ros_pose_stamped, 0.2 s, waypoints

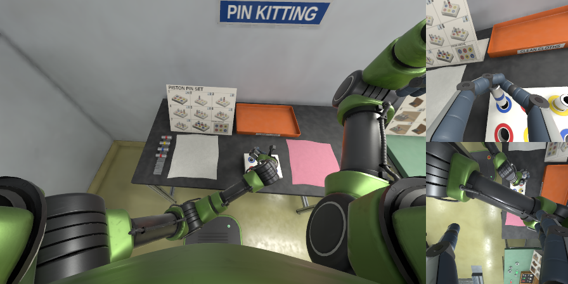R 235 -344 1501, 0 0 -100, 100 0 0, 126, tips 0 -75 146, 12 74 147, -12 74 147. L 478 -235 986, 83 16 -54, -4 -94 -34, 2, tips 0 12 144, 12 4 142, -12 -19 147. Base. Head 0 57. Camera 103 -3 1655, 54 0 -84, 0 -100 0
right_pose: {position: {x: 0.2349, y: -0.3442, z: 1.5010}, orientation: {x: -0.707, y: -0.707, z: 0.000, w: 0.001}}
right_gripper: {position: 0.1261}
right_thumb: {thumb_x: 0.0000, thumb_y: -0.0748, thumb_z: 0.1456}
right_index: {index_x: 0.0115, index_y: 0.0736, index_z: 0.1467}
right_middle: {middle_x: -0.0115, middle_y: 0.0736, middle_z: 0.1467}
left_pose: {position: {x: 0.4775, y: -0.2350, z: 0.9863}, orientation: {x: -0.872, y: 0.097, z: -0.458, w: 0.143}}
left_gripper: {position: 0.0023}
left_thumb: {thumb_x: 0.0000, thumb_y: 0.0120, thumb_z: 0.1439}
left_index: {index_x: 0.0115, index_y: 0.0038, index_z: 0.1417}
left_middle: {middle_x: -0.0115, middle_y: -0.0187, middle_z: 0.1465}
base: {forward: 0.0000, left: 0.0000, turn_left: 0.000}
head: {pan: -0.001, tilt: 1.000}

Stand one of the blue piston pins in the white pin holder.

right_pose: {position: {x: 0.2347, y: -0.3445, z: 1.5010}, orientation: {x: -0.707, y: -0.707, z: 0.000, w: 0.001}}
left_pose: {position: {x: 0.4756, y: -0.2350, z: 0.9814}, orientation: {x: -0.872, y: 0.097, z: -0.458, w: 0.143}}
left_gripper: {position: 0.0000}
left_thumb: {thumb_x: 0.0000, thumb_y: -0.0021, thumb_z: 0.1378}
left_index: {index_x: 0.0115, index_y: 0.0074, index_z: 0.1395}
left_middle: {middle_x: -0.0115, middle_y: 0.0042, middle_z: 0.1366}
